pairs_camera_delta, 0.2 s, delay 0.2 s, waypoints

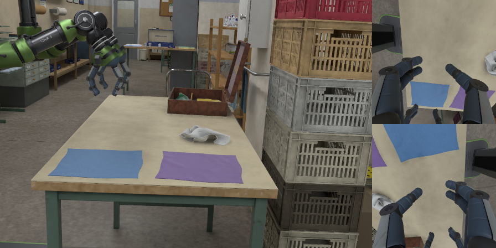R -278 -114 1391, -5 97 24, -100 -6 4, 46, tips 0 -32 146, 12 31 147, -12 31 147. L -277 -152 1547, -5 97 24, 100 3 8, 46, tips 0 32 146, 12 -31 147, -12 -31 147. Base. Camera 1286, 5 -97 -25

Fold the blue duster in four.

R: position x=-2 y=+1 z=-6 rotation rx=+0.4 ry=+0.1 rz=-0.1 grip=+1 thumb thumb_x=+0 thumb_y=+0 thumb_z=+0 index index_x=+0 index_y=+0 index_z=+0 middle middle_x=+0 middle_y=+0 middle_z=+0 | L: position x=-2 y=+0 z=-6 rotation rx=+0.4 ry=+0.1 rz=-0.1 grip=-1 thumb thumb_x=+0 thumb_y=-1 thumb_z=+0 index index_x=+0 index_y=+0 index_z=+0 middle middle_x=+0 middle_y=+0 middle_z=+0 | base forward=+1 left=-99 turn_left=+0.9
